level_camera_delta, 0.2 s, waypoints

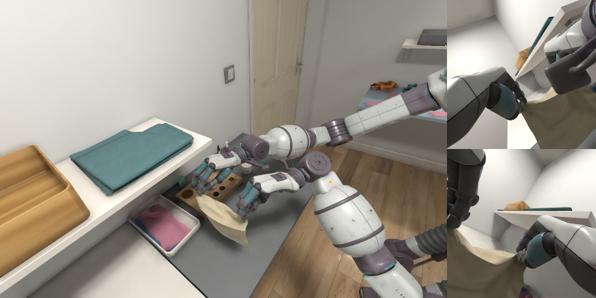R -120 513 512, -64 67 -39, -59 -74 -32, 0, tips 21 54 151, 29 68 154, 6 67 153. L 18 514 409, -62 71 -32, 63 70 34, 0, tips 21 -54 150, 30 -67 153, 5 -68 153. Base. Camera 755, -5 57 82, 100 9 0

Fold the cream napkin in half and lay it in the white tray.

R481497479497501507500t501508497i500492497m500498499 L482497480497500504501t502492497i500507498m500501499 B500500500
